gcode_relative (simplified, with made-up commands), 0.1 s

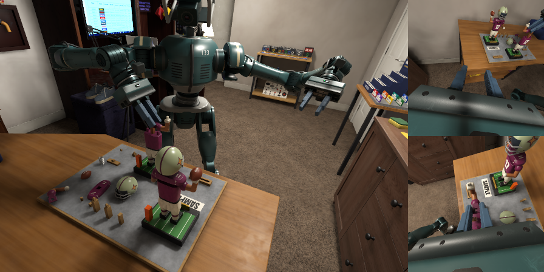R 533 -148 1019, 36 53 -77, 83 -56 0, 17. L 534 347 1062, 51 -67 -54, -79 -61 -1, 40. Base. Camera 1091 -107 1306, -84 17 -51, 15 99 7

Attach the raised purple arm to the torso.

T1 G91 G1 X-1.2 Y1.2 Z-4.8 A0.0 B0.0 C0.0 S0.0
